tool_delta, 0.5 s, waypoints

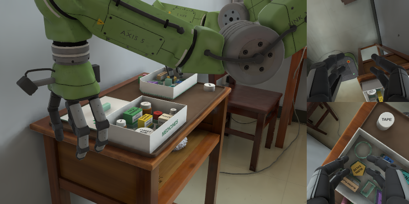R 94 352 1201, 28 96 9, 12 5 -99, 42, tips 18 -29 147, 18 29 146, -18 28 146, -18 -29 146. L -133 276 495, 0 100 0, -65 0 76, 64, tips 18 40 147, 18 -40 147, -18 -40 146, -18 40 146. Base. Camera 405, 1 37 93, 100 -2 0

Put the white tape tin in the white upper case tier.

R565532479503519491509t500495500i500504500m500505500r500495500 L500500500t500500500m500500500r500500500 B500500500
